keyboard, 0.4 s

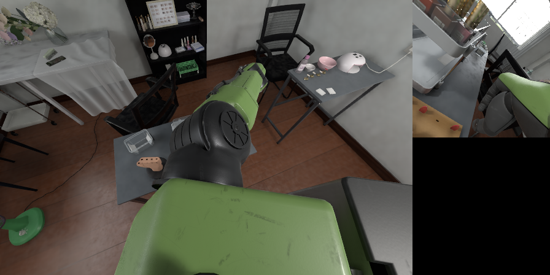R 102 633 613, -13 98 14, -96 -9 -27, 8, tips 15 30 125, 15 64 126, 6 44 74, -10 40 66. Base. Head -82 60. Camera 1508, 0 87 49, 100 0 0

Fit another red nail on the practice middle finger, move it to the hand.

> f40 x1
